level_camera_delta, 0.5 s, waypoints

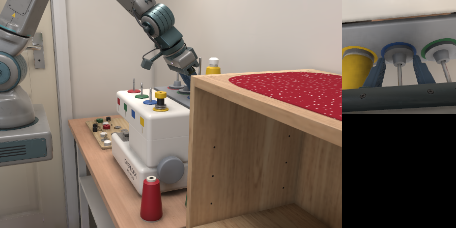R 76 204 991, 49 84 21, -39 0 92, 48. Camera 1160, 0 27 96, 100 -2 0

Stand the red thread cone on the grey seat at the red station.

R455451459495452507506
